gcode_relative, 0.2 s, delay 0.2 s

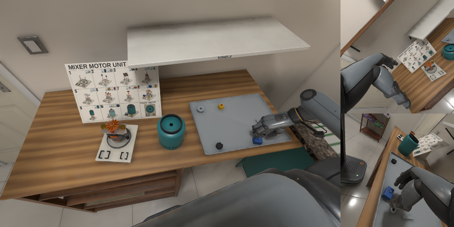R 298 -545 965, 0 0 -100, 46 89 0, 40, tips 17 18 123, 26 74 124, 6 75 124, -13 40 67. L 391 327 1483, 0 1 -100, -94 34 0, 96, tips 17 13 122, 29 -106 123, 6 -107 125, -18 -107 121. Base. Head -20 54. Camera 120 -25 1591, 56 -20 -80, -34 -94 0

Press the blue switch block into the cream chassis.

T1 G91 G1 X-0.2 Y1.6 Z-12.6 A0.0 B0.0 C0.0 S39.8
